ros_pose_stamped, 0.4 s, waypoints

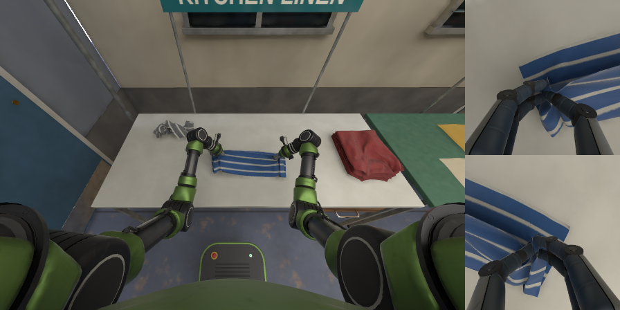R 633 -285 859, 39 4 -92, 39 -91 13, 0, tips 0 -17 142, 12 -5 144, -12 -4 144. L 649 92 864, 39 -3 -92, -38 -92 -13, 0, tips 0 7 143, 12 -2 145, -12 -1 146. Base. Head 0 55. Camera 107 -1 1620, 57 0 -82, 0 -100 0
right_pose: {position: {x: 0.6333, y: -0.2846, z: 0.8586}, orientation: {x: 0.957, y: 0.210, z: 0.200, w: 0.025}}
right_gripper: {position: 0.0000}
right_thumb: {thumb_x: 0.0000, thumb_y: -0.0167, thumb_z: 0.1418}
right_index: {index_x: 0.0115, index_y: -0.0047, index_z: 0.1435}
right_middle: {middle_x: -0.0115, middle_y: -0.0037, middle_z: 0.1435}
left_pose: {position: {x: 0.6485, y: 0.0915, z: 0.8641}, orientation: {x: -0.958, y: 0.203, z: -0.199, w: 0.026}}
left_gripper: {position: 0.0000}
left_thumb: {thumb_x: 0.0000, thumb_y: 0.0073, thumb_z: 0.1426}
left_index: {index_x: 0.0115, index_y: -0.0018, index_z: 0.1453}
left_middle: {middle_x: -0.0115, middle_y: -0.0008, middle_z: 0.1457}
base: {forward: 0.0000, left: 0.0000, turn_left: 0.000}
head: {pan: 0.000, tilt: 0.960}

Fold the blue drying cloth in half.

right_pose: {position: {x: 0.6643, y: -0.2857, z: 0.8286}, orientation: {x: 0.967, y: 0.211, z: 0.141, w: 0.015}}
right_thumb: {thumb_x: 0.0000, thumb_y: 0.0061, thumb_z: 0.1301}
right_index: {index_x: 0.0115, index_y: -0.0233, index_z: 0.1315}
right_middle: {middle_x: -0.0115, middle_y: -0.0219, middle_z: 0.1320}
left_pose: {position: {x: 0.6825, y: 0.0905, z: 0.8290}, orientation: {x: -0.969, y: 0.201, z: -0.140, w: 0.016}}
left_thumb: {thumb_x: 0.0000, thumb_y: -0.0196, thumb_z: 0.1258}
left_index: {index_x: 0.0115, index_y: 0.0204, index_z: 0.1317}
left_middle: {middle_x: -0.0115, middle_y: 0.0225, middle_z: 0.1317}
base: {forward: 0.0006, left: 0.0000, turn_left: 0.000}
head: {pan: -0.001, tilt: 0.957}
